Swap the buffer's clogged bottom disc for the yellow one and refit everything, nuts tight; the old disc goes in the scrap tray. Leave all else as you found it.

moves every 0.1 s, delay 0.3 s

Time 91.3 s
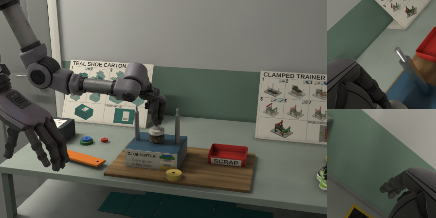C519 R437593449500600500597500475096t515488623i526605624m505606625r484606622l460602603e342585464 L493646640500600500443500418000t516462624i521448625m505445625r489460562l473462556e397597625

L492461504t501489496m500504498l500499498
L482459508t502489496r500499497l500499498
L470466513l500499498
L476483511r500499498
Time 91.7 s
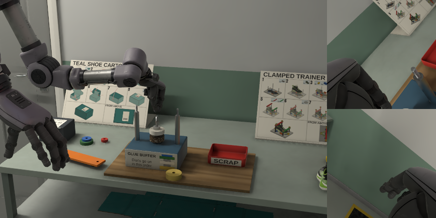C519 R437593449500600500597500475096t515488623i526605624m505606625r484606622l460602603e342585464 L491629641501600500443500418000t515459623i521450625m505451623r488459558l473462553e396597627

L489496504r500499499l500499499
Lr500499499
L500500500t501490496m500502500l500499499
Lt501499500i500503499m500498502r500499499l500499499
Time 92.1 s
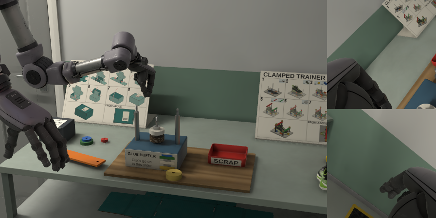C519 R437593449500600500597500475096t515488623i526605624m505606625r484606622l460602603e342585464 L483622645501600500443500418000t515458623i521449626m505450623r488458556l472461552e391599632

Lt500500499i500502499m500497502r500500501l500499500
Li500501499m500498501r500501502l500500502
Lt500503500i500496500m500494501r500502504l500501503
Lt500516502i502482502m500482502r500502506l500501504
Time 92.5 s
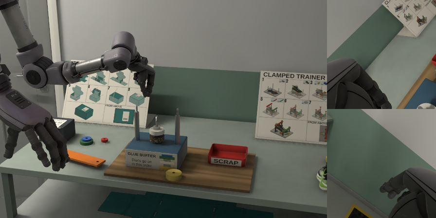C519 R437593449500600500597500475096t515488623i526605624m505606625r484606622l460602603e342585464 L483622645500600500443500418000t515460624i521449626m505449624r488457555l472460551e391599632

Lt500528501i502474501m500473501r500502507l500501505
Lt500527501i502475500m500473500r500501507l500501505
Li502481498m500483499l500501504
Ll500501503
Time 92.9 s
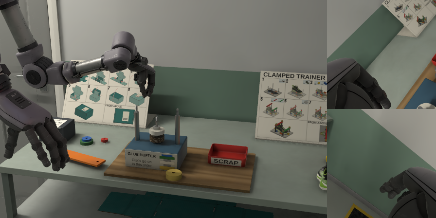C519 R437593449500600500597500475096t515488623i526605624m505606625r484606622l460602603e342585464 L483623645500600500443500418035t515479625i522430627m505428626r489460563l473461556e391599632

hold
Li500498500
hold
hold
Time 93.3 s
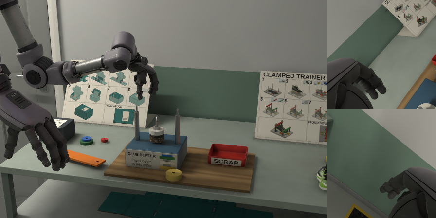C519 R437593449500600500597500475096t515488623i526605624m505606625r484606622l460602603e342585464 L483622645500600500443500418060t515491625i524416625m505416625r489460566l473462560e391599632

L504503498
L511508495
L518517492
L523527490
L519535492
L512538495500500500500
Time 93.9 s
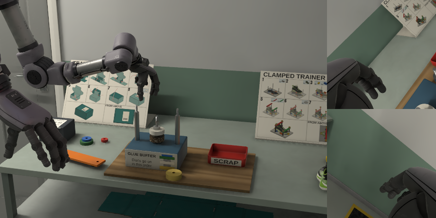C519 R437593449500600500597500475096t515488623i526605624m505606625r484606622l460602603e342585464 L486625643500600500443500418060t515491625i524415625m505416625r489460566l473462560e394598629

L505537498
L501533499
L499531500
L499529500
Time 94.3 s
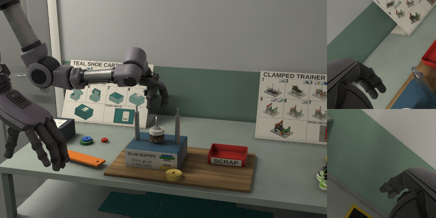C519 R437593449500600500597500475096t515488623i526605624m505606625r484606622l460602603e342585464 L493639641499600500443500418060t515491625i524415625m505416625r489460566l473462560e397597626

L500525500
L500520500
L500512500
L500505500
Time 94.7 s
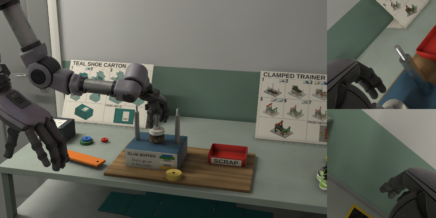C519 R437593449500600500597500475096t515488623i526605624m505606625r484606622l460602603e342585464 L493652641500600500443500418060t515491625i524415625m505416625r489460566l473462560e397597625

hold
hold
Li500501500m500501500
Lt500497500i500505500m500504500
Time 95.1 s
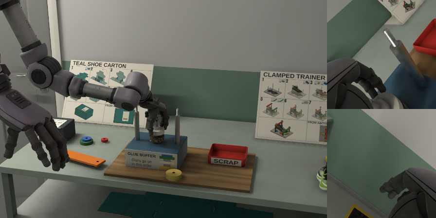C519 R437593449500600500597500475096t515488623i526605624m505606625r484606622l460602603e342585464 L493656641500600500443500418060t515491625i524415625m505416625r489460566l473462560e397597625

Lt500496500m500505500
Li499505500m500505500
Lt500496500i500505500m500505500
Lt500496500i500505500m500505500
Lt500501500i500505500m500502500
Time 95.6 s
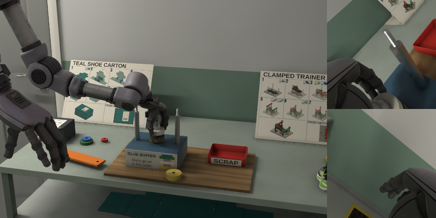C519 R437593449500600500597500475096t515488623i526605624m505606625r484606622l460602603e342585464 L493656641500600500443500418052t515487625i523421625m505421625r489460566l473462560e397597625

Lt500498500i500501500
Lt501492499i500502500m500503499r500500498l500500498
Lt501486498i500504499m500506498r500500497
Lt501485498i500506499m500507498l500500497
L500495500t501485498i499508499m500508498r500500497
L500488500r500500497l500500498
